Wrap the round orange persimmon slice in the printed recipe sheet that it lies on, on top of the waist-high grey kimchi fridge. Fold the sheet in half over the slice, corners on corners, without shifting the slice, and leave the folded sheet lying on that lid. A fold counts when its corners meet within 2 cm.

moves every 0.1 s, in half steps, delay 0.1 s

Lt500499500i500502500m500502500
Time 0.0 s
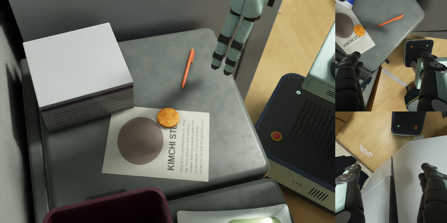C559 R610664580500600500450500413152t500408677i515590678m485590678e683601529 L548675408500600500550500586152t500592677i515410678m485410678e636605398

Lt500505497i500503500m500503500
Lt500494502i500521506m500521506
Lt500491503i500522506m500522506
Li500522505m500522505
Lt500493502i500522503m500522503
Lt500494502i500522502m500522502
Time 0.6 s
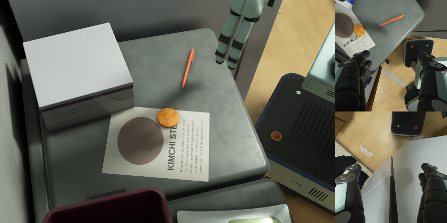C559 R610664580500600500450500413152t500408677i515590678m485590678e683601529 L548675408500600500550500586126t500584679i515435684m485435684e636605398

Lt500494501i500522500m500522500
Lt500494501i500522499m500522499
Lt500494500i500522498m500522498
Lt500493500i500521496m500521496
Lt500491500i500521495m500521495
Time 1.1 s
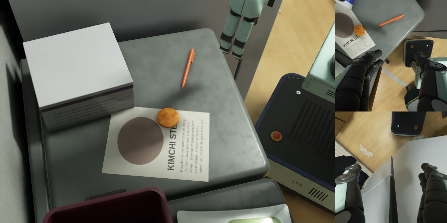C559 R610664580500600500450500413152t500408677i515590678m485590678e683601529 L548675408500600500550500586082t500574680i515470684m485470684e636605398

Lt500489500i500516495m500516495
Lt500489499
L479500482502494499500t500489498
L447500454504486500500t500489498
L425504436504480500500t500489497
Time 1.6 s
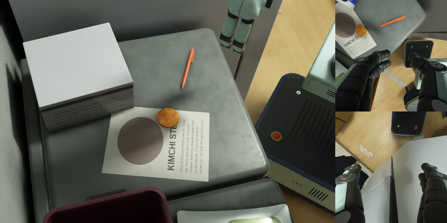C559 R611664580500600500450500413152t500408677i515590678m485590678e683601529 L545675406500600501548499588046t500557679i515489679m485489679e635605398

L421504432504478500500
L421504432504476500500
L421506432505476502500
L419510433505474502500
L419510433505474502500
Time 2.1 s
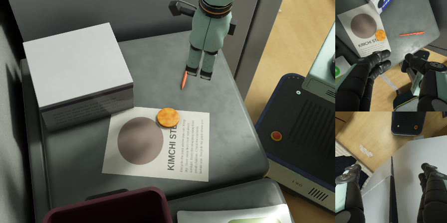C559 R610664580500600500450500413152t500408677i515590678m485590678e683601529 L524676388500600506528494596036t500548677i515489679m485489679e614610399

L422512438505472502500
L424514442505470502500
L429516448507470501500
L437518457507472501500
L445520462505472502500
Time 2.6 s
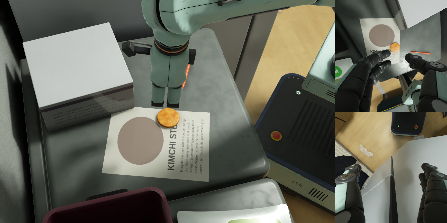C559 R610664580500600500450500413152t500408677i515590678m485590678e683601529 L504680372499599513502487599036t500548677i515489679m485489679e589624396

L450520468505470502500
L453522474507468501500
L458528482507468501500
L464532493507468501500
L471546502505476502500
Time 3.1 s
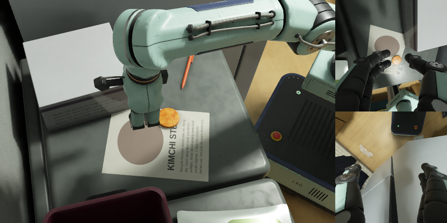C559 R610664579500600500450500413152t500408677i515590678m485590678e683601529 L492687365495598518474482595036t500548677i515489679m485489678e572644391

L476568511503484501500
L484582516
L491588517501498502500
L498578517
L502560515
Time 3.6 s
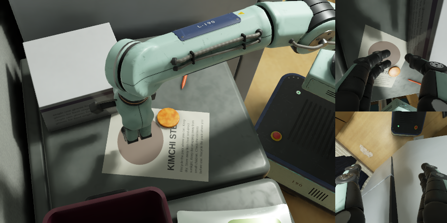C559 R610664580500600500450500413152t500408677i515590678m485590678e683601529 L487708368493598520464479591036t500548677i515489679m485489678e573642391

L501534511
hold
L501502502
hold
hold
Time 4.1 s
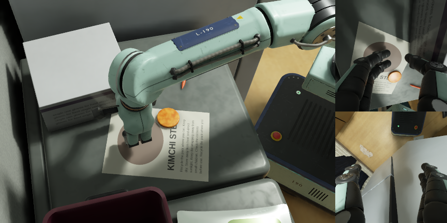C559 R610664580500600500450500413152t500408677i515590678m485590678e683601529 L487713370492598520464479591036t500548677i515489679m485489678e574641391

L497520506
L494552517
L493558520
L497538511
L500520504
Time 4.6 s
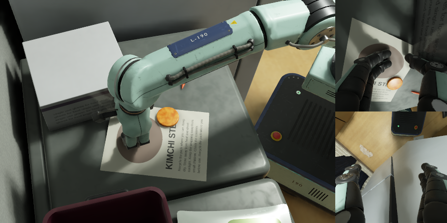C559 R610664580500600500450500413152t500408677i515590678m485590678e683601529 L486721372492598519464479591034t500548677i515492677m485491677e573642392

Lm500496502
Li500493503m500492504
L497516504i500488505m500488505
Li500485506m500486506
Lt500504500i500483506m500486506
Lt500519500i500483506m500485506
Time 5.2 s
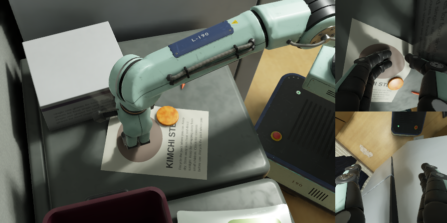C559 R611664580500600500450500413152t500408677i515590678m485590678e683601529 L486721373492598519464479591034t500548677i515491677m485491677e573642392

Lt500507502i500483505
L500522500t500502503m500486505
Lt500495504
Lt500501503i500487505m500488505
Lt500508501i500489504m500491504
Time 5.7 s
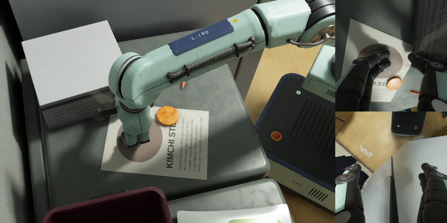C559 R611665580500600500450500413152t500408677i515590678m485590678e683601529 L486720373491598519465479591046t500556680i515488678m485488678e573641392

Lt500513500i500491504m500492504
hold
hold
hold
hold
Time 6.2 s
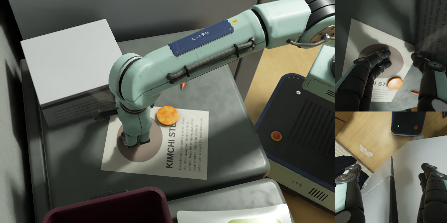C559 R611664580500600500450500413152t500408677i515590678m485590678e683601529 L486720373492598519465479591054t500567681i515490678m485490678e573641392

L500522500
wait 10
L500516500
L500510500
L499510498t500512498i500499500m500499500
Lt500515497
Lt500517496
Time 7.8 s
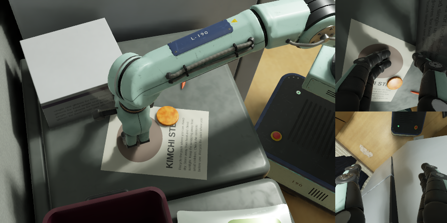C559 R611664580500600500450500413152t500408677i515590678m485590678e683601529 L486720373492598519464479591059t500572681i515491677m485491677e573642392

Lt500516495i500498501m500498501
L499506503t500513496
Lt500496503
Lt500488506
Lt500488506
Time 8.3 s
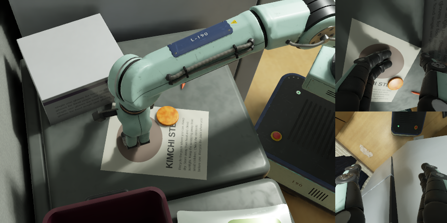C559 R610664580500600500450500413152t500408677i515590678m485590678e683601529 L486721373492598519464479591071t500585679i515492677m485492676e573642392

Lt500504499
Lt500515495
Lt500518493
Lt500513494
Lt500516491
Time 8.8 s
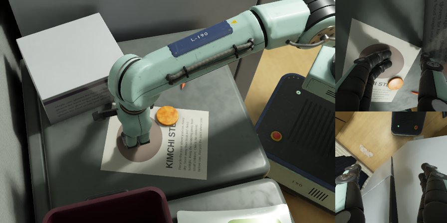C559 R610664580500600500450500413152t500408677i515590678m485590678e683601529 L486721373492598519464479591078t500592677i515492677m485492676e573642392

Lt500520487
Lt500519488
Lt500509494
Lt500494504
Lt500484510
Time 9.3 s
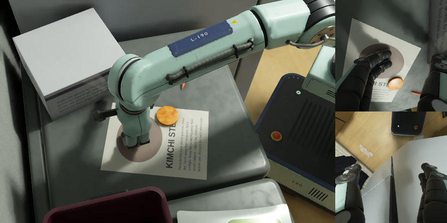C559 R610664580500600500450500413152t500408677i515590678m485590678e683601529 L486721373492598519464479591098t500613665i515492677m485492676e573642392

L500502500t500484510
L501496497t500492505
L509484488499498498500t500498501
L524468473499494498500e520484487
L526464469497492499500t500501499
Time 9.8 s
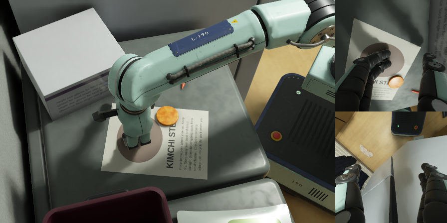C559 R610664580500600500450500413152t500408677i515590678m485590678e683601529 L487719371493598519463480591085t500597675i515490678m485490678e574641392

L517480481
hold
hold
L500498500t500501500
L508498498499494498500t500481506i500459501m500459501
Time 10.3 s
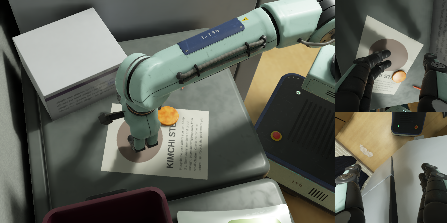C559 R610664579500600500450500413152t500408677i515590678m485590678e683601529 L490715368492598518460481590086t500598674i515490678m485490678e577638391

L524500494495480496500t500460502
L540500494493470495500t500468501i500459499m500459499
L547498499492468493500t500488497i500475498m500475498
L548498508492468493500t500505499i500482499m500482499
L549502518491468491500t500509499i500486499m500487499
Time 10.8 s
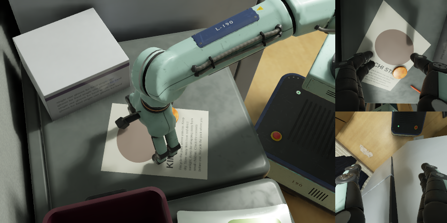C559 R610664580500600500450500413152t500408677i515590678m485590678e683601529 L499715367493599511441487580102t500564677i515440679m485440678e583631393

L555502533491468491500m500492500
L557500548492468493500i500496500
L553500553492472493500m500498500
L542500546494478494500
L526502534495486496500
